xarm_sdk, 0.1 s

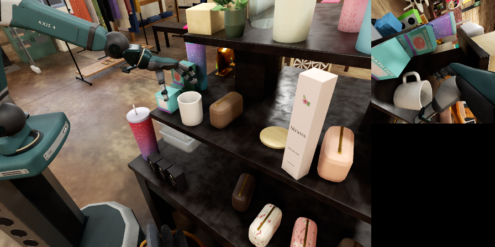R 652 38 125, 37 -35 -86, 81 57 12, 96, tips 15 -12 123, 21 106 124, 4 106 125. Camera 687 -625 474, -4 80 -60, 99 -5 -13
arm.set_servo_cartesian([652.1, 37.9, 124.5, 172.2, 29.9, 121.3])
arm.set_gripper_position(850)
arm.move_thumb(15.4, -12.2, 123.0)
arm.move_index(21.4, 105.6, 124.3)
arm.move_middle(4.0, 106.3, 125.3)

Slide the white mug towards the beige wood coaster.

arm.set_servo_cartesian([655.9, 31.0, 127.6, 171.6, 23.2, 114.5])
arm.move_thumb(15.4, -12.3, 123.3)
arm.move_index(21.3, 105.3, 124.5)
arm.move_middle(4.1, 107.1, 125.3)
